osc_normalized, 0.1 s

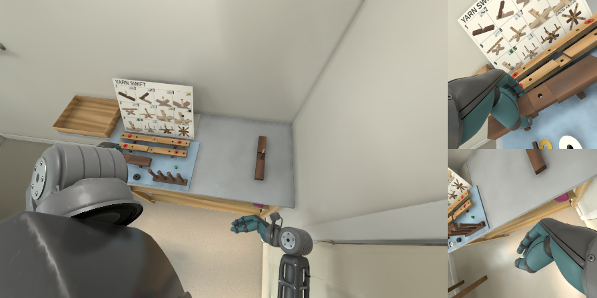R 252 79 172, -87 36 -33, 46 37 -80, 10, tips 15 34 125, 21 59 125, 4 59 125, -12 60 122. L -98 664 68, -1 0 -100, -61 -79 1, 38, tips 15 -21 124, 23 -73 126, 6 -73 125, -10 -42 57. Base. Head 61 62. Camera 192 56 878, 23 41 -88, 87 -49 0

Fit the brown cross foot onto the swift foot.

[0.000, 0.000, 0.000, 0.000, 0.000, 0.000, 0.79, 0.000, 0.000, 0.000, 0.000, 0.000, 0.000, 0.000, 0.000, 0.000, 0.000, 0.000, 0.000, 0.057, -0.024, 0.013, 0.000, 0.000, 0.000, 0.52, 0.000, 0.000, 0.000, 0.000, 0.000, 0.000, 0.000, 0.000, 0.000, 0.000, -0.011, -0.009, 0.000, 0.000, 0.000, 0.000, 0.000]
